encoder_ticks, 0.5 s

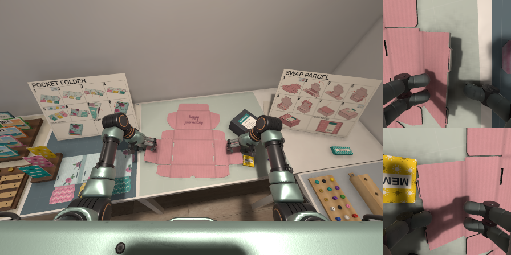R joints 10 8 87 26 -96 -87, 472 -217 821, 0 31 -95, 2 95 31, 39, tips 0 -28 130, 12 28 131, -12 28 131. L joints 12 8 84 26 -97 -90, 481 217 821, -1 -31 -95, 2 95 -31, 41, tips 0 29 130, 12 -29 131, -12 -29 131. Torso joints 796. Base. Head 0 56. Camera 124 0 1545, 56 0 -83, 0 -100 0
2157,2142,3038,2349,955,1055,39,0,-28,130,12,28,131,-12,28,131,2183,2138,3005,2344,949,1022,41,0,29,130,12,-29,131,-12,-29,131,796,0,0,2048,2049,2686

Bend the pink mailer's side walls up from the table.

2157,2113,3021,2319,973,1049,6,0,-9,122,12,13,125,-12,13,125,2183,2111,2988,2316,967,1018,28,0,21,128,12,-21,129,-12,-21,129,796,0,0,2048,2048,2686
